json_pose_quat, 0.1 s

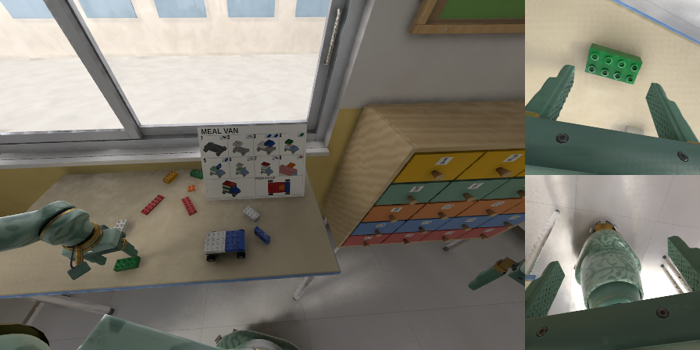R 295 -440 202, -16 1 -99, -76 -64 12, 110. L 261 482 63, 1 -1 -100, -43 90 -1, 77. Base. Camera 161 17 614, 68 14 -72, 20 -98 0
{"right": {"position": [0.295, -0.440, 0.202], "rotation": [0.030, 0.902, -0.425, -0.072], "gripper": 0.110}, "left": {"position": [0.261, 0.482, 0.063], "rotation": [0.004, -0.222, 0.975, -0.004], "gripper": 0.077}, "base": [0.000, 0.000, 0.000]}

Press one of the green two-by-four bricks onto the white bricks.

{"right": {"position": [0.295, -0.440, 0.201]}, "left": {"position": [0.260, 0.484, 0.050], "rotation": [0.004, -0.195, 0.981, 0.000]}}
